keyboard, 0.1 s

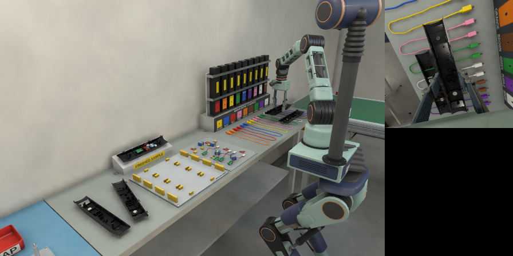R 545 569 1744, 1 100 0, -72 0 69, 48. Base. Camera 1448, -1 37 93, 100 3 0

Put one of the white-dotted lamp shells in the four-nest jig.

> a15 r3 s18 x10
